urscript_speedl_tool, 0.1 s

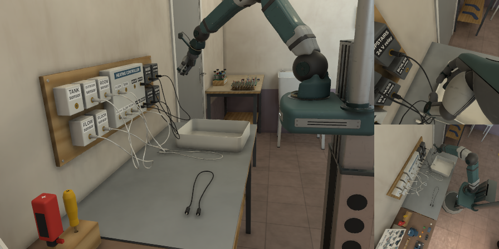R -50 182 1512, -65 74 -17, 24 41 88, 13, tips 17 27 107, 17 66 108, 7 44 73. Base. Camera 566, -2 28 96, 100 5 0

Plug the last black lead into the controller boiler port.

speedl(in_tool([-0.178, -0.168, 0.098, 0.14, -0.35, -0.42]), a=5)
rq_move(222)
set_thumb([0.000, 0.000, 0.000])
set_index([0.000, 0.000, 0.000])
set_middle([0.000, 0.000, 0.000])
set_base([0.000, 0.000, 0.00])
